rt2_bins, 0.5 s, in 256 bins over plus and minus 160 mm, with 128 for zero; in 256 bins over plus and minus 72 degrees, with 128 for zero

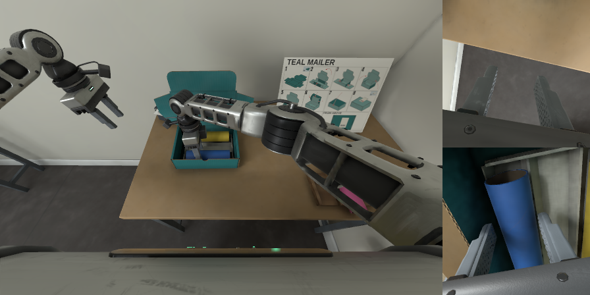R 426 84 53, -17 -12 -98, 98 3 -18, 50. L 463 344 193, -1 -21 -98, -100 -1 1, 44. Base. Head 0 55. Camera 112 0 534, 57 0 -82, 0 -100 0

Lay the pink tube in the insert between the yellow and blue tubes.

0 120 83 177 126 127 111 124 128 128 128 128 128 128 153 128 128 128 128 128
